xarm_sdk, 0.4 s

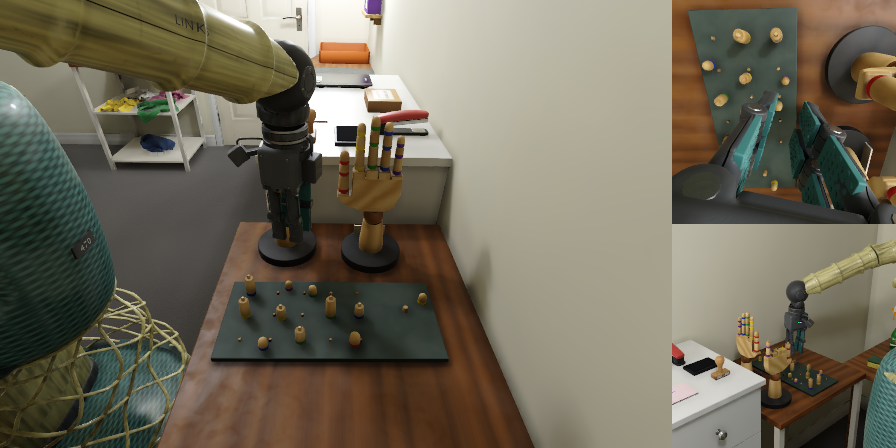R 613 -59 167, 0 1 -100, 31 95 1, 24. Base. Camera 674 -526 506, 2 81 -58, 100 -1 2
arm.set_servo_cartesian([612.5, -58.7, 166.5, 179.6, 0.2, 162.0])
arm.set_gripper_position(185)
base.move(0.0, 0.0, 0.0)

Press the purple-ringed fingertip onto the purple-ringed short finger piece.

arm.set_servo_cartesian([612.8, -59.9, 75.2, 179.6, 0.2, 162.7])
base.move(-0.1, 0.0, 0.0)
